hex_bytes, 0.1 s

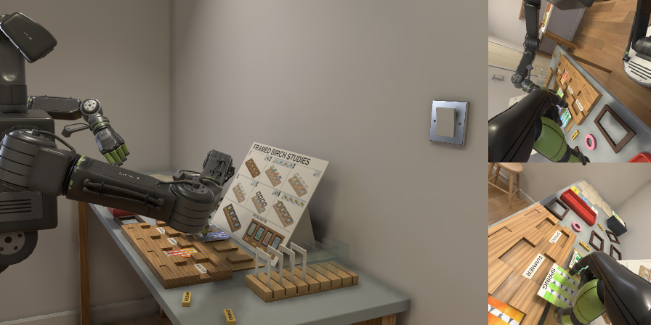R -115 409 1346, 3 100 1, -44 0 90, 40, tips 15 9 124, 15 85 125, 6 44 69, -10 41 61, -22 41 56. L -389 290 1537, 40 90 16, -35 -1 94, 64, tips 15 7 124, 15 -100 125, 6 -44 75, -10 -40 66, -22 -39 59. Base. Camera 461, 0 16 99, 100 -3 0

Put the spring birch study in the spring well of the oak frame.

88B9007ED8127E57FFBC98008008008008008008008008008008008008008008008037FF7FD80080080056D800800800800800800800800800800800800800800800800800800
